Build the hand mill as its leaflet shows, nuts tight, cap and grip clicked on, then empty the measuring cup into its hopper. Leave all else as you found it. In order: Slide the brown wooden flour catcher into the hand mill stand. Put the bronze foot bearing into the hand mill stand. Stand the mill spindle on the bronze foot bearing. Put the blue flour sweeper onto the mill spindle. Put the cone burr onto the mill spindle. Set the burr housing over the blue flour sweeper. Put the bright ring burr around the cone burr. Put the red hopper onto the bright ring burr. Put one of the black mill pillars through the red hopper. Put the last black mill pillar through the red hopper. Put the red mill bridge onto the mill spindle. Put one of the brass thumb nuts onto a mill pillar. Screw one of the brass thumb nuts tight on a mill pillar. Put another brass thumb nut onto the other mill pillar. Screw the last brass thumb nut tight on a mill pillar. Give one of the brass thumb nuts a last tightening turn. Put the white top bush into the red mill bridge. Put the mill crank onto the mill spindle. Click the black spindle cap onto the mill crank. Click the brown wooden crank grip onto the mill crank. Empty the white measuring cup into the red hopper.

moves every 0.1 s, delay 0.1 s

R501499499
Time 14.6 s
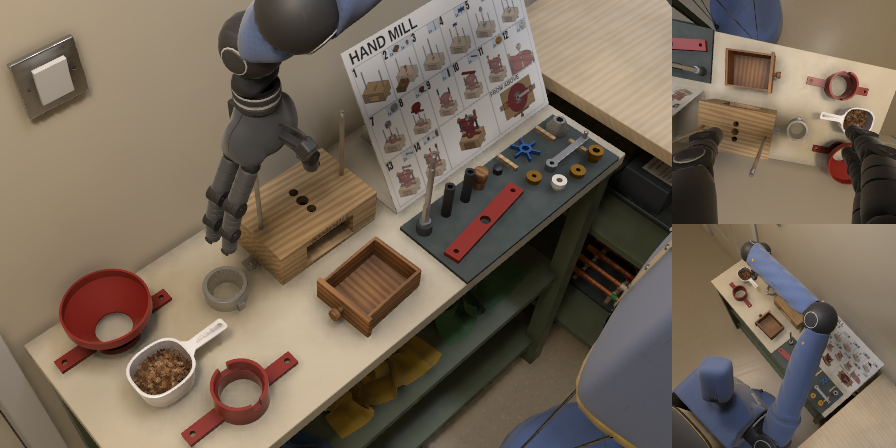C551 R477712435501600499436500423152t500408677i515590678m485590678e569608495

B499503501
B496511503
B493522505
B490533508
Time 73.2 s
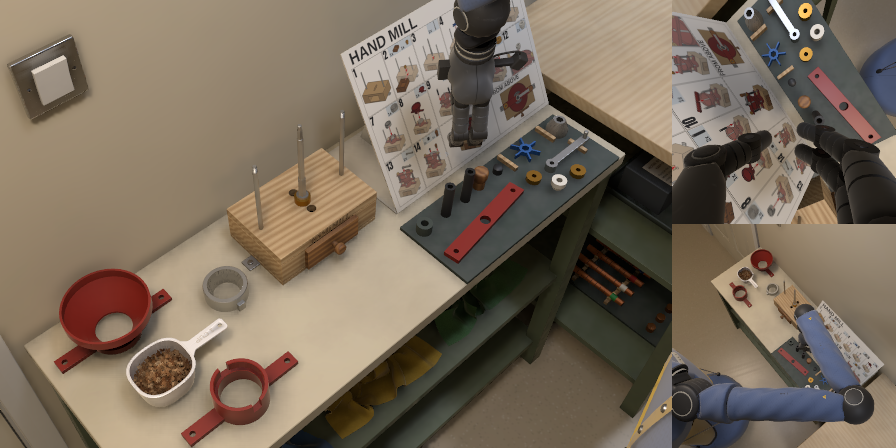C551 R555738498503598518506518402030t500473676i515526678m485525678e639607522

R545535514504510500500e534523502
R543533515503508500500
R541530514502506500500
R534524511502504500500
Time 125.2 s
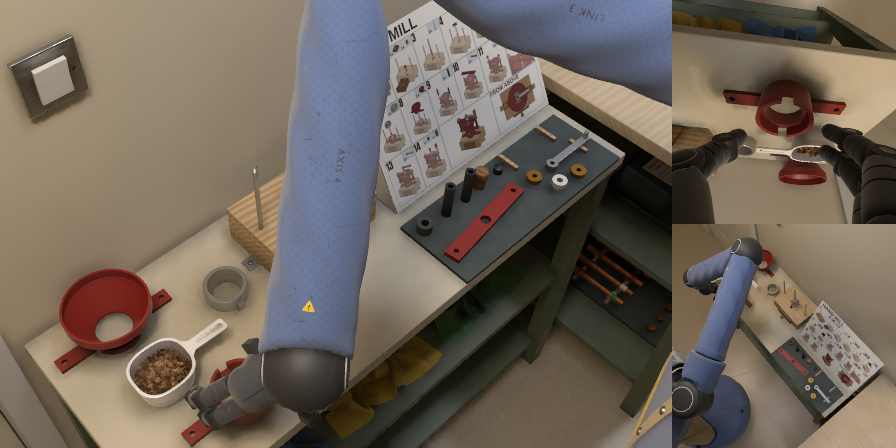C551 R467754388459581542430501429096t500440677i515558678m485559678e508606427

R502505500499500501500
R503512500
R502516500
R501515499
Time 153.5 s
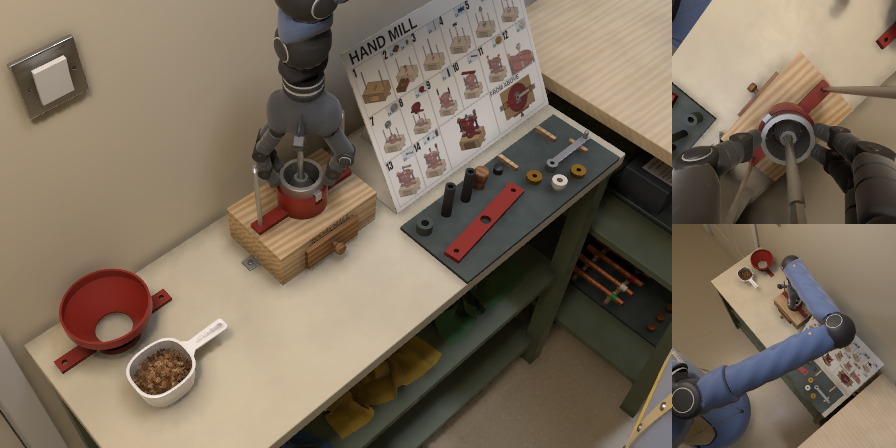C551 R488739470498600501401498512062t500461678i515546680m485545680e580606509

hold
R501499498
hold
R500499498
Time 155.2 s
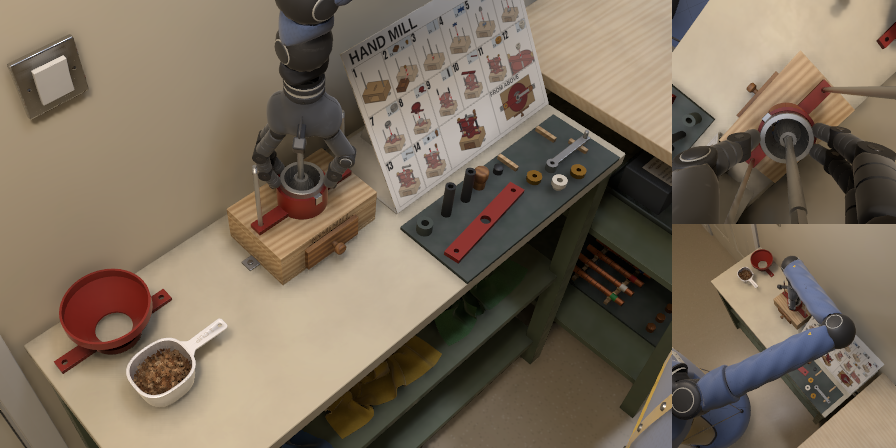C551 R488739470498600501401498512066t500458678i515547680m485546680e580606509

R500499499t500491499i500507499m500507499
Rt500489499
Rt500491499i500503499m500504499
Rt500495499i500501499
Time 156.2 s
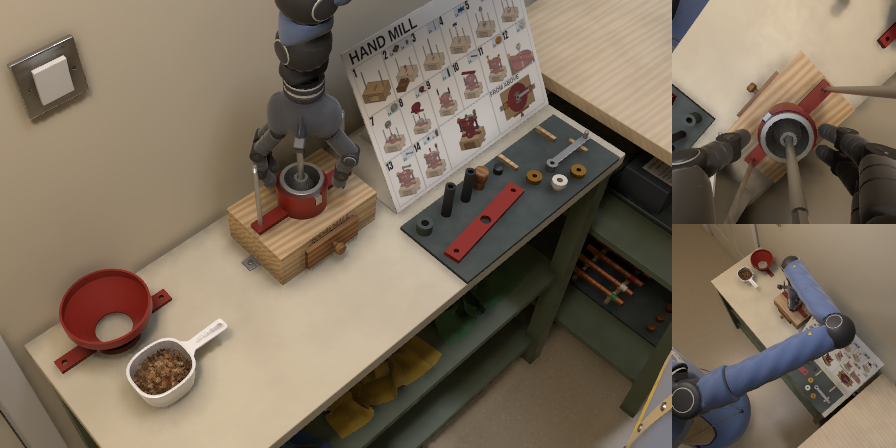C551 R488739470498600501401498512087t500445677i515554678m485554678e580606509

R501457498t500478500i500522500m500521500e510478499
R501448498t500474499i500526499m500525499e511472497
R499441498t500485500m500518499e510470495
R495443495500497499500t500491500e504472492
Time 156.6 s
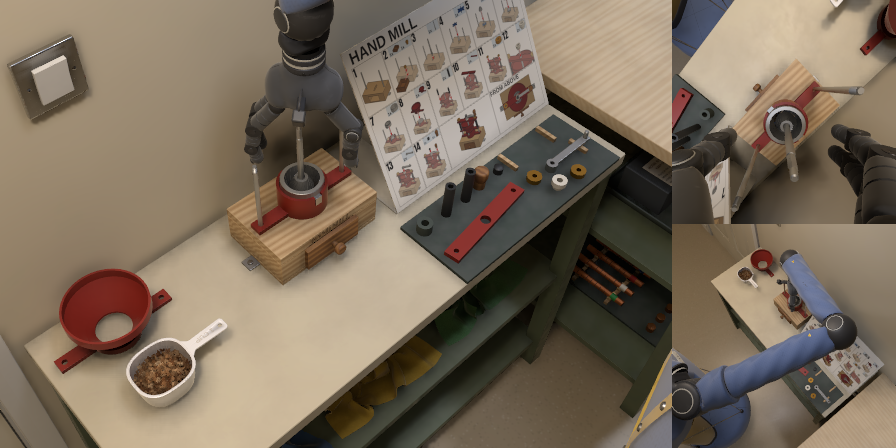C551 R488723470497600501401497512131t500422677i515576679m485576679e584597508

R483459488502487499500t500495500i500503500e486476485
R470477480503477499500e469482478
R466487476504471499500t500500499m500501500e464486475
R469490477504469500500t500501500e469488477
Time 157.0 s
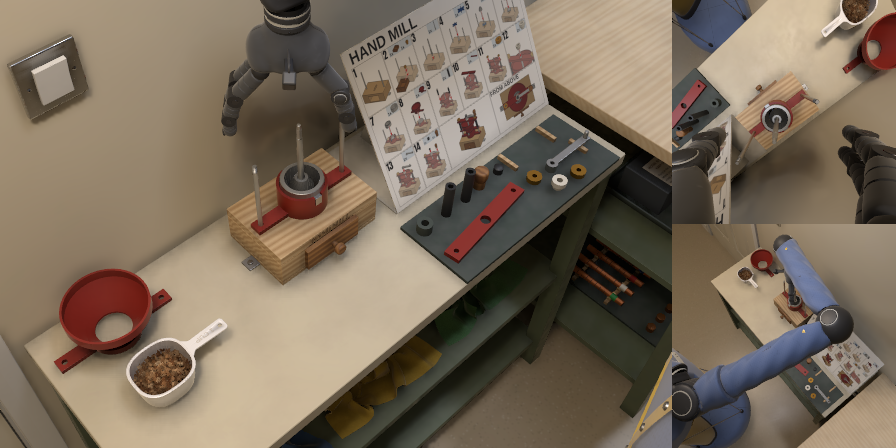C551 R481706466498600502400498494152t500411677i515586678m485585678e579586502

R472491478504469501500e474489479
R472494476504469501500e474492479
R468502473504469502500e470498478
R463510470503469502500e467503477
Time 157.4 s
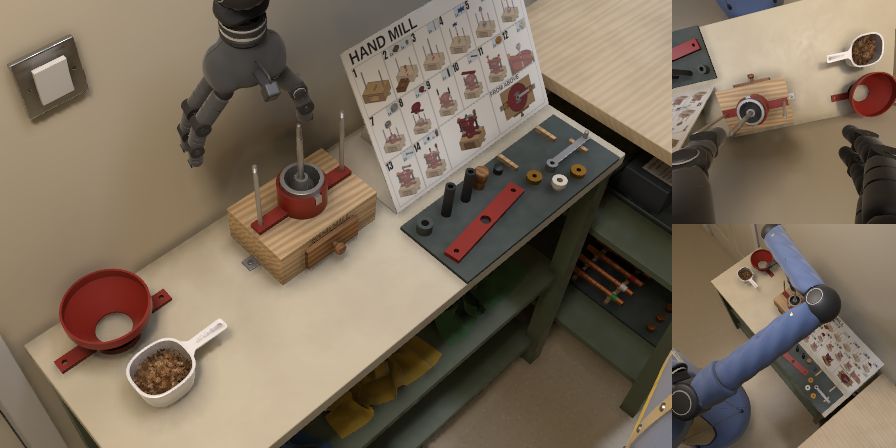C551 R468703457495600506414499449151t500412677i515586678m485586678e567581492

R459519468503471502500e464508476
R459525466502474503500e462515476
R460529467502478503500e464519477
R462532469501480503500e465523477
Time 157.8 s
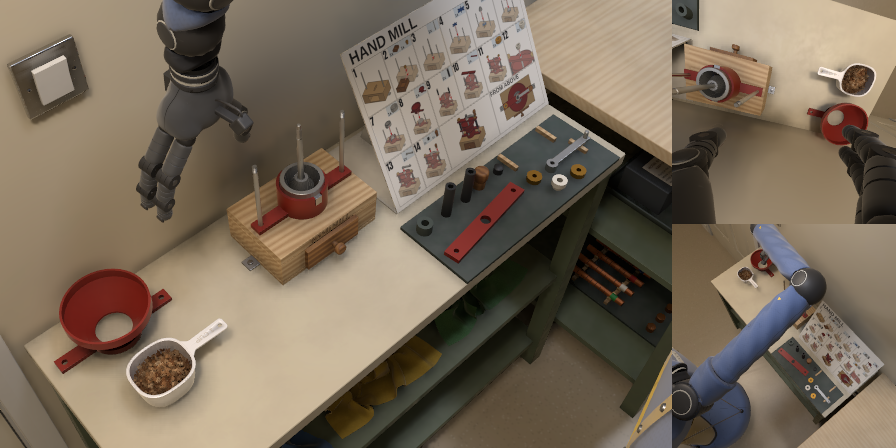C551 R451711444490599507443500418151t500412677i515586678m485586678e551583481

R462534470501482503500e465527477
R463536471501484503500e466529476
R463538471501487503500e466531474
R464539472500490503500e468532473
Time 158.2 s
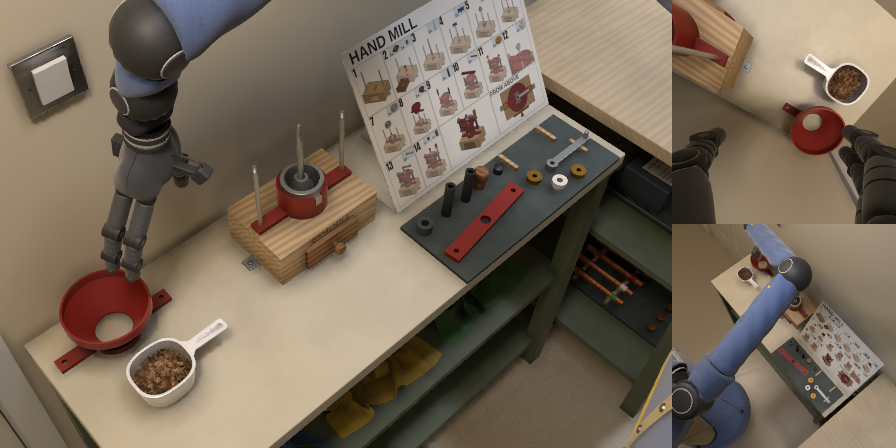C551 R434726431486599505468500405151t500412677i515586678m485586678e535592470

R467537474500493502500e470534473
R471533477500496502500e473534474
R477525482
R485517488
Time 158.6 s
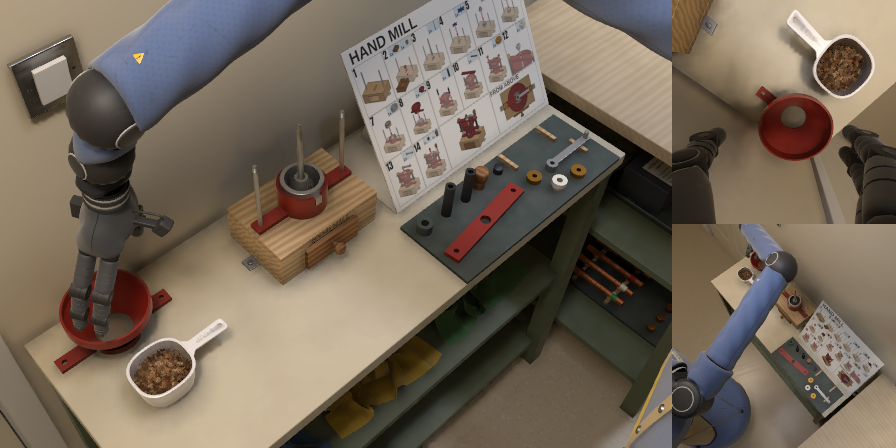C551 R419742421484599503480500402151t500412677i515586678m485586678e522605457

R494508493
hold
hold
hold
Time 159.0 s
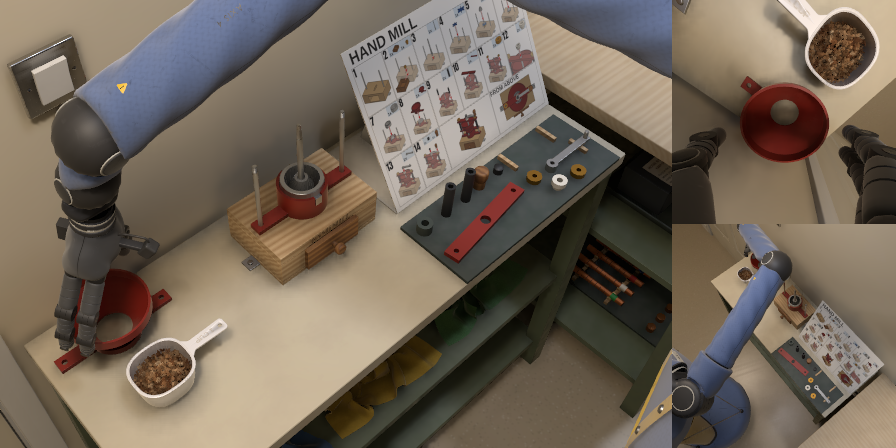C551 R415747417483599503480500402151t500412677i515586678m485586678e519609454

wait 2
R500499499
R500499500
R500499500
hold
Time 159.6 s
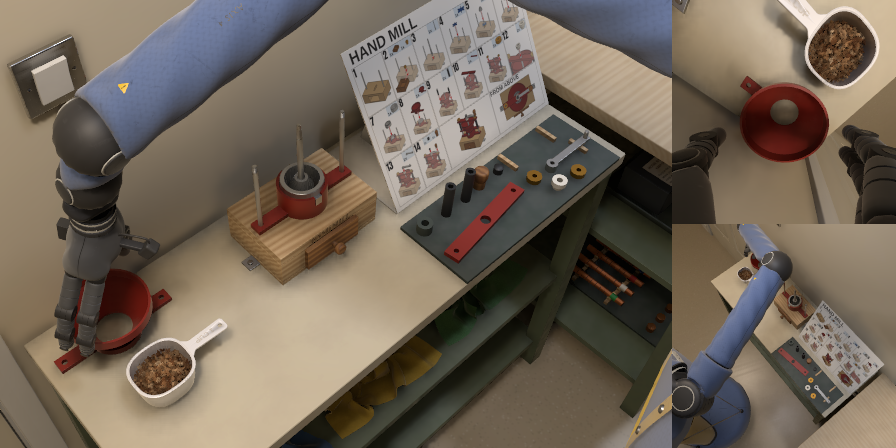C551 R415747418483598503480500402151t500412677i515586678m485586678e519610454

hold
R501508499501499500500
R501516499
R501520498
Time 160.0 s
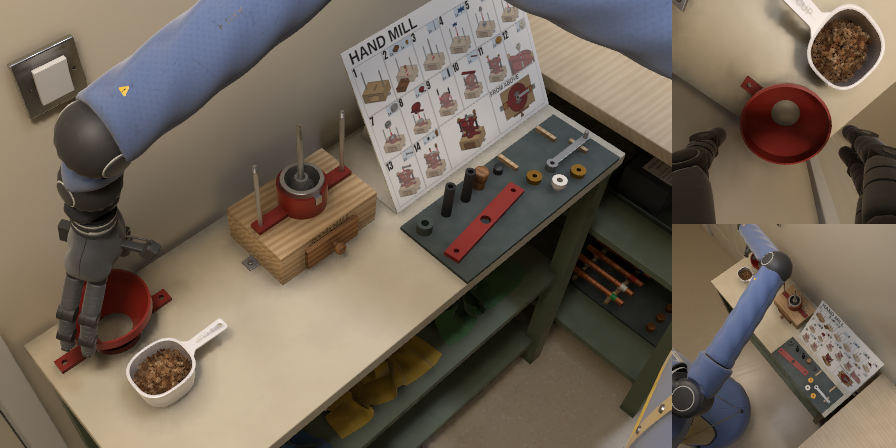C551 R415749418483598504480500402151t500412677i515586678m485586678e519610454

R500516499
R501509499
hold
hold
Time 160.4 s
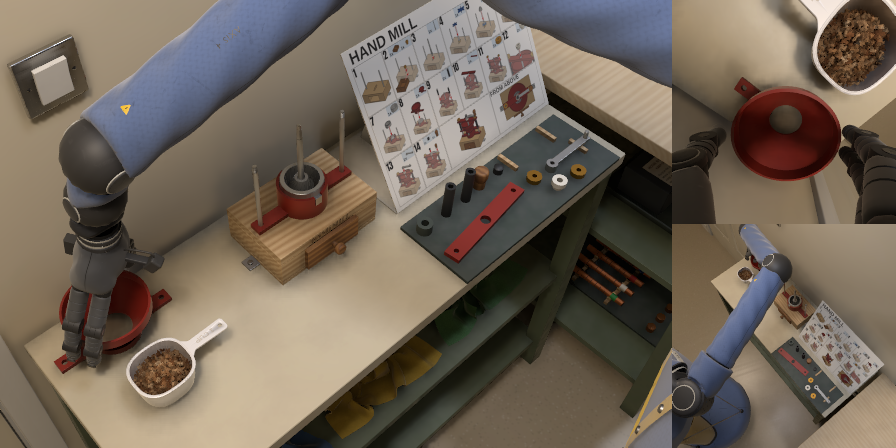C551 R415756418483598504480500402151t500412677i515586678m485586678e517615454

hold
Rt500504500i500496500m500495500
Rt500505500i500495500m500494500
Rm500494500
Rt500503500i500496500m500495500
Rt500502500i500496500m500495500
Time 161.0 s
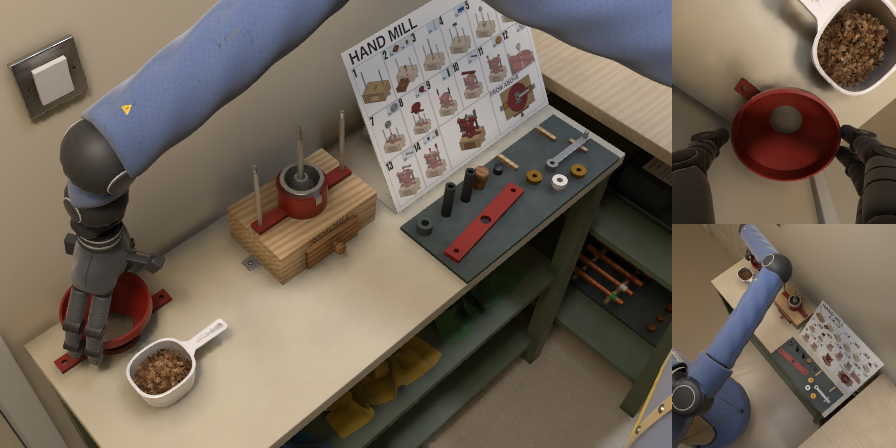C551 R415755418483598504480500402139t500418677i515580678m485578678e518616454

Rt500503500i500496500m500495500
Rt500503500i500496500m500499500
Rt500503500i500496500
Rt500503500i500496500
Rt500504500i500501500
Rt500504501i500496501m500495501
Rt500514502i500488502m500487502
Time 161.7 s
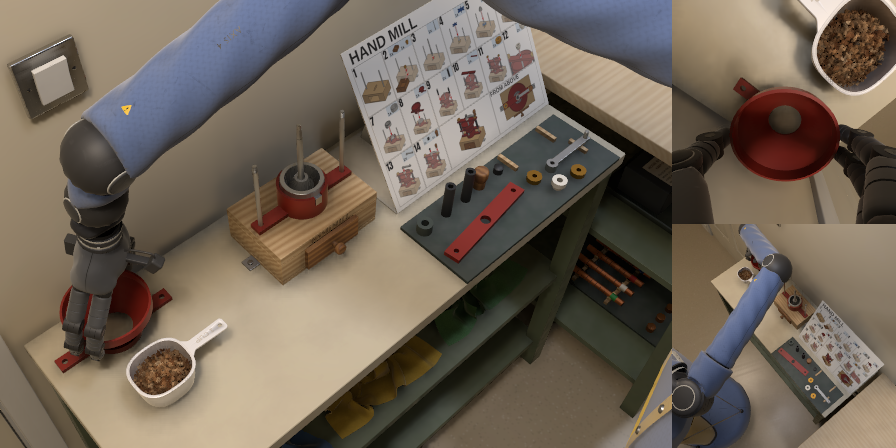C551 R415755418483598504480500402131t500423677i515576678m485576678e518616454

Rt500524503i500478503m500479503
Rt500526502i500478502m500478502
Rt500527502i500477502m500478502
R500499499
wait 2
R501487499e500493498
R504476499
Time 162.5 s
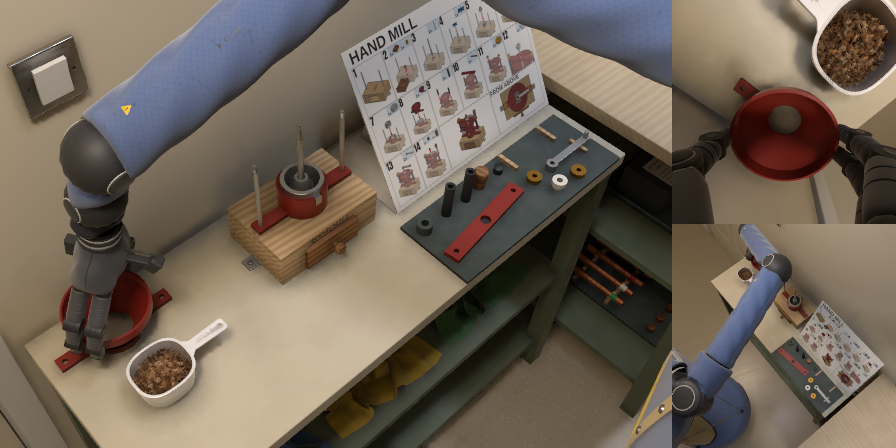C551 R415755418483598504480500402127t500424677i515574679m485574678e517616454

R519469501
R537469503
R547468507e527471530
R550468508e530471530
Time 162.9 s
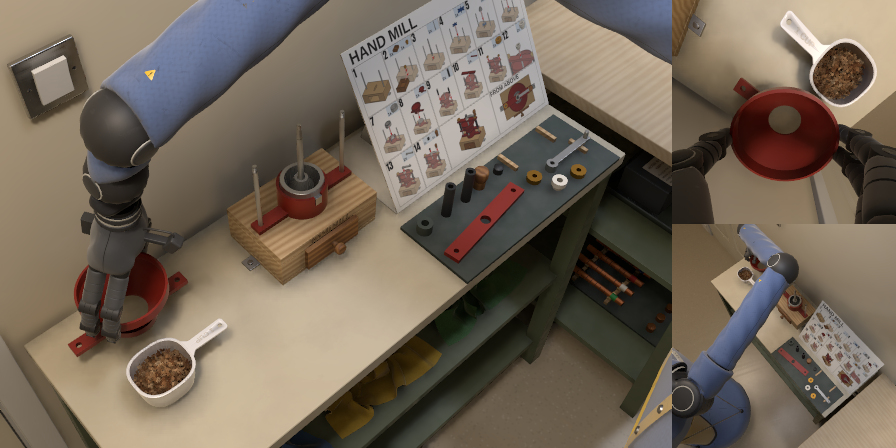C551 R425743419482598504480500402127t500424677i515574679m485574678e524606460

R549467510e532473530
R547465512e533473528
R543462515e535472526
R540460517e537472525
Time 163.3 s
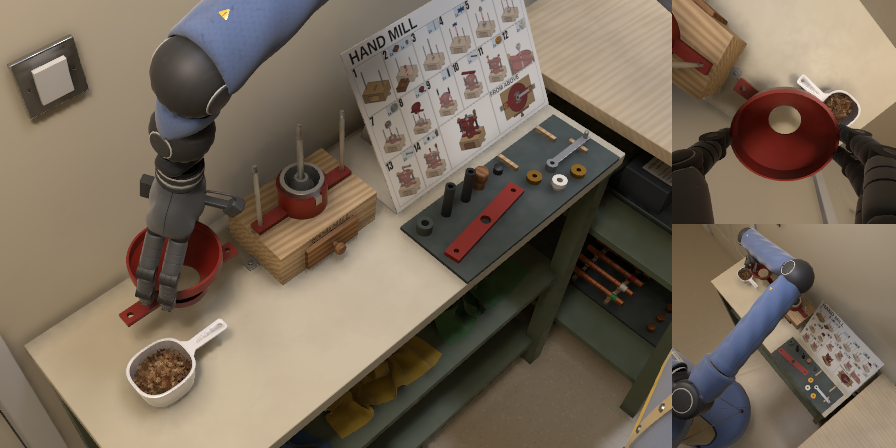C551 R446729424482598504481500402127t500424677i515574679m485574678e538592473

R538457520e539473523
R535455522e540473521
R531455524e540474519
R527454526e541475517
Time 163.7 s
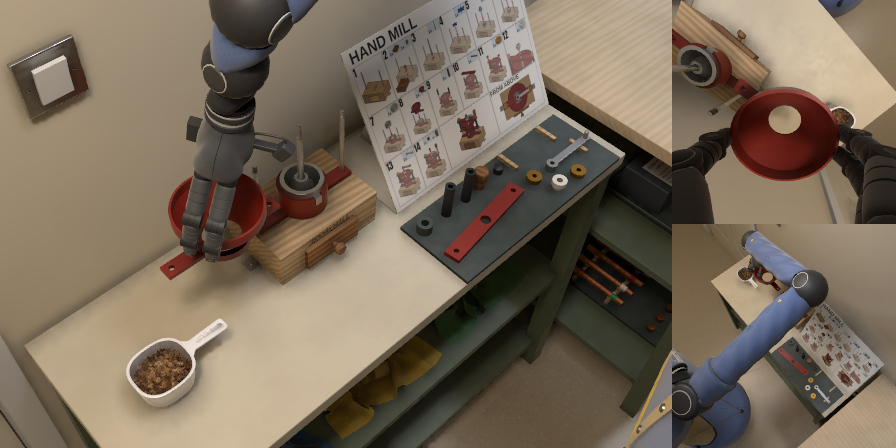C551 R462712433482598504481500402127t500424677i515574679m485574678e556579483

R525453529e542477516
R523454532e542479514
R521457536e541482514
R520463540e540487514
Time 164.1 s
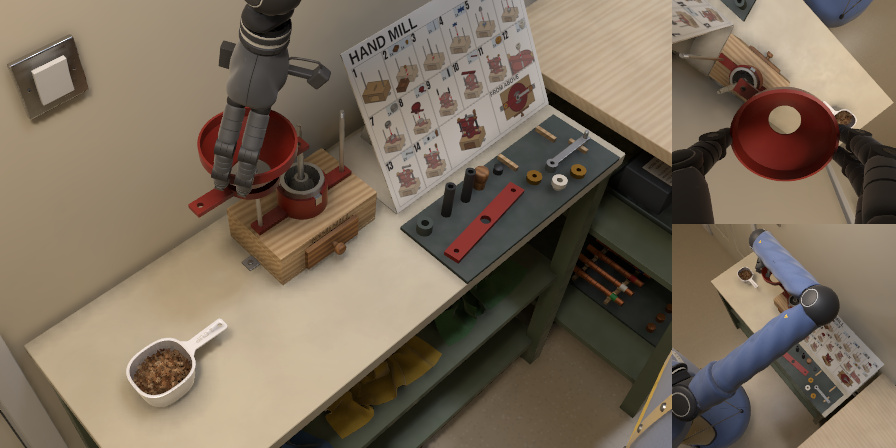C551 R472693447482598504481500402127t500424677i515574679m485574678e575568490

R522475544e539495516
R525491545e537504519
R525511536e528512519
R522525524e518526522
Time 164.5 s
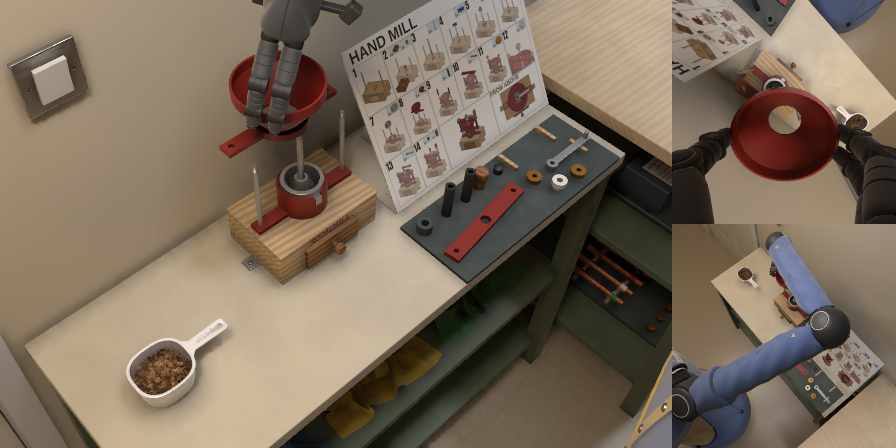C551 R482686466482598503481500402127t500424677i515573679m485574678e593565497

R513527511e507534521
R505521503
R501510498
hold
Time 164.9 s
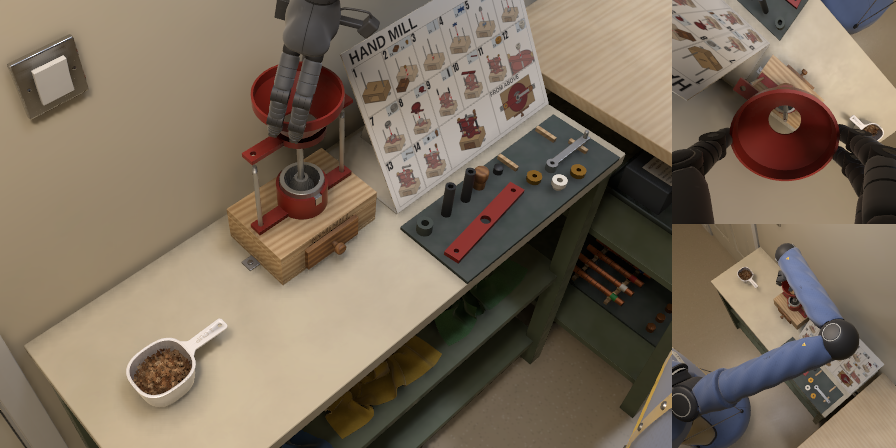C551 R487697471483598503480500402127t500424677i515573679m485574678e598576505

hold
hold
hold
hold
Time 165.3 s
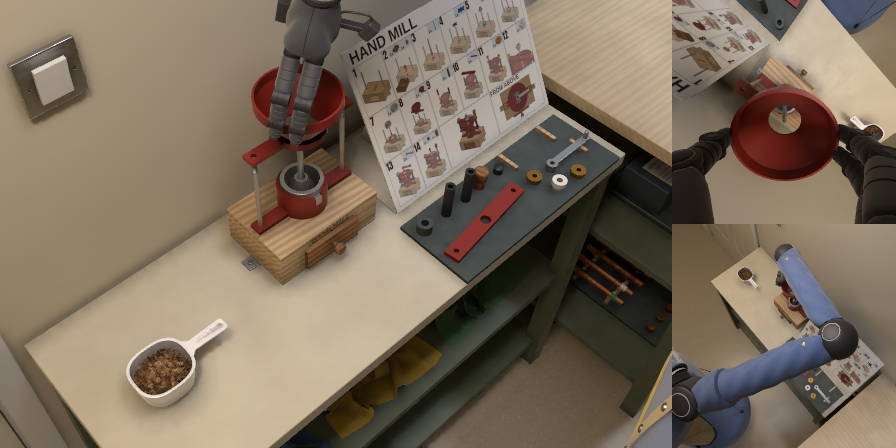C551 R487697470483598504480500402127t500424677i515574679m485574678e598576505

hold
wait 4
R501497498
hold
hold
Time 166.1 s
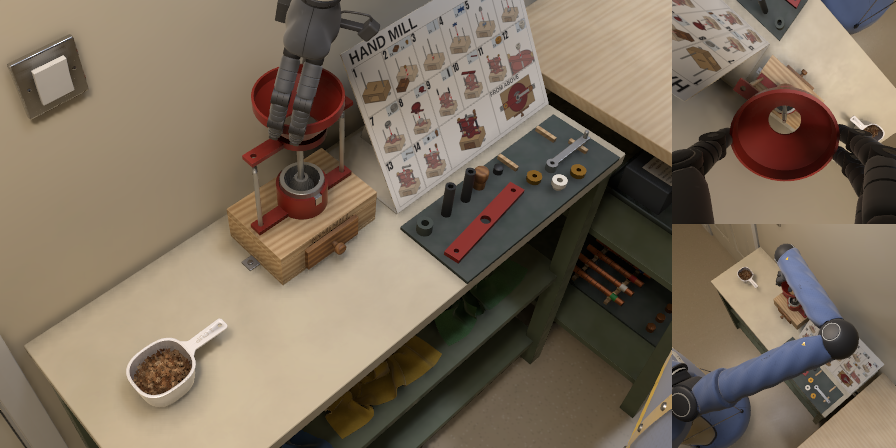C551 R487697470483598504480500402127t500424677i515574679m485574678e598576505

hold
R501502498
R501506498
R501504498
hold
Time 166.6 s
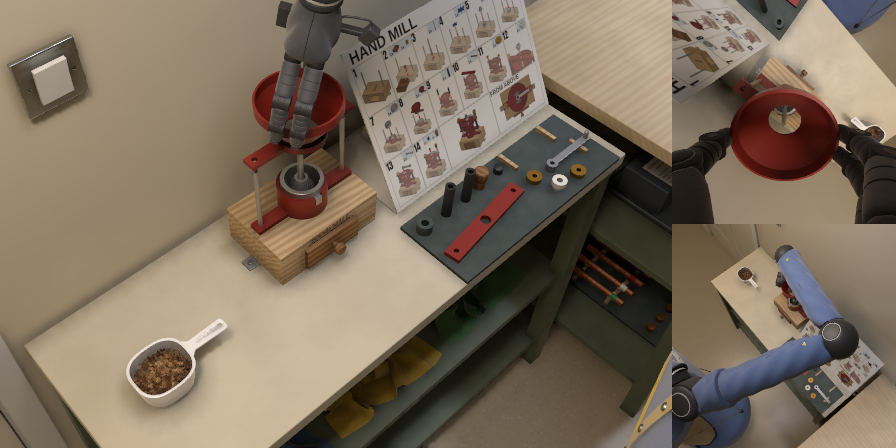C551 R487699470483598504480500402127t500424677i515573679m485574678e597577505

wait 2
R501498498
R501499498
R500500499
R500500499
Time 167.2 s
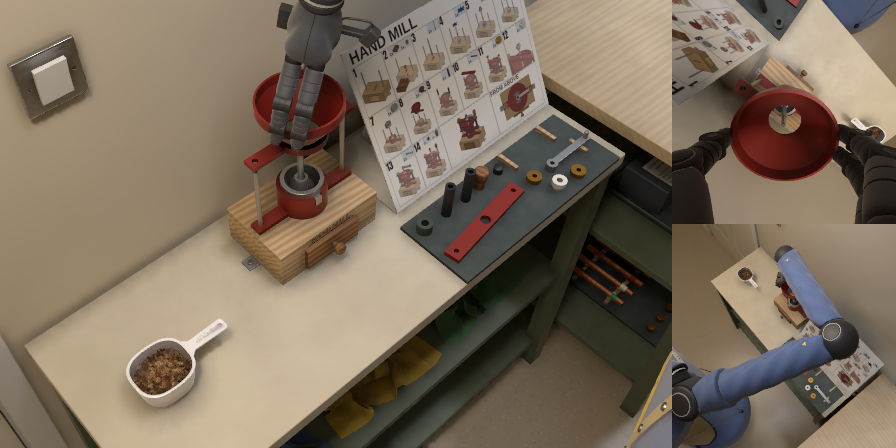C551 R488699470483598504480500402127t500424677i515574679m485574678e597577506

hold
R501499498
R501499498
R500500498
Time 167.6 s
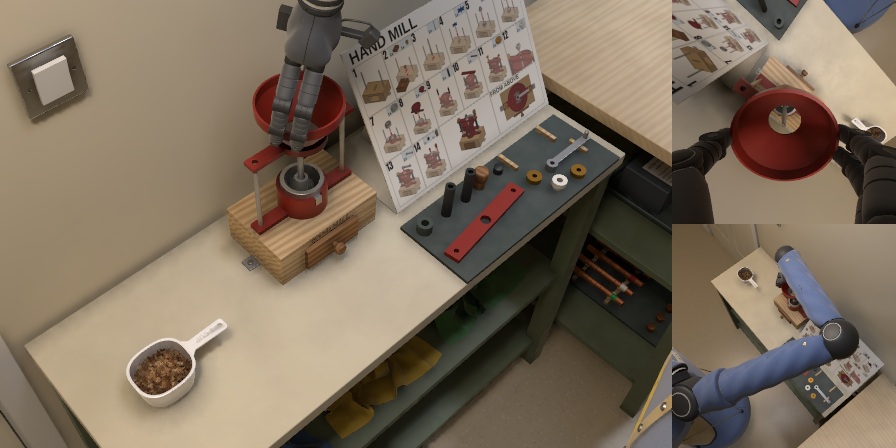C551 R487700470483598504480500402127t500424677i515573679m485574678e597578506

R500500499
hold
R501498498
hold
hold
